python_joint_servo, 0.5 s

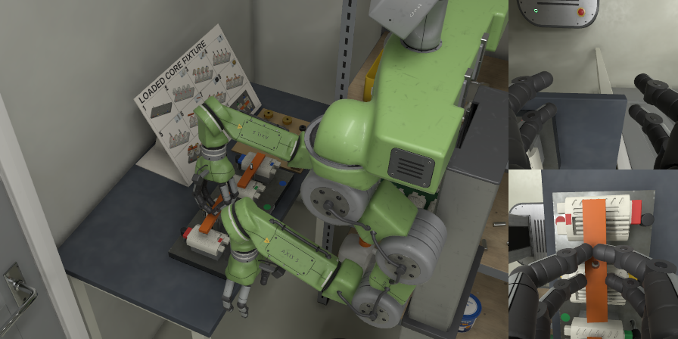R joints -21 2 35 78 133 152 144, 456 18 128, -10 24 -97, 100 3 -9, 0, tips 19 -7 142, 18 7 141, -18 20 146, -18 -14 146. L joints 0 -54 53 111 55 -142 -34, 276 197 103, -1 0 -100, 0 100 0, 80, tips 19 48 146, 18 -48 146, -18 -48 146, -18 48 147. Torso joints 833. Base. Camera -150 957 1355, 33 -63 -70, -89 -45 -2
right.servo_j([-0.371, 0.036, 0.613, 1.363, 2.317, 2.658, 2.508])
right.gripper.move(0.000)
right.move_thumb(0.019, -0.007, 0.142)
right.move_index(0.018, 0.007, 0.141)
right.move_middle(-0.018, 0.020, 0.146)
right.move_ring(-0.018, -0.014, 0.146)
left.servo_j([-0.006, -0.946, 0.927, 1.930, 0.962, -2.475, -0.596])
left.gripper.move(0.080)
left.move_thumb(0.019, 0.048, 0.146)
left.move_index(0.018, -0.048, 0.146)
left.move_middle(-0.018, -0.048, 0.146)
left.move_ring(-0.018, 0.048, 0.147)
torso.move(0.833)
base.move(0.000, 0.000, 0.000)

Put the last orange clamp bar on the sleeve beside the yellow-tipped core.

right.servo_j([-0.370, 0.049, 0.562, 1.377, 2.361, 2.600, 2.547])
right.gripper.move(0.009)
right.move_thumb(0.019, -0.014, 0.145)
right.move_index(0.018, 0.016, 0.145)
right.move_middle(-0.018, 0.014, 0.145)
right.move_ring(-0.018, -0.008, 0.144)
left.move_index(0.018, -0.049, 0.146)
left.move_middle(-0.018, -0.049, 0.146)
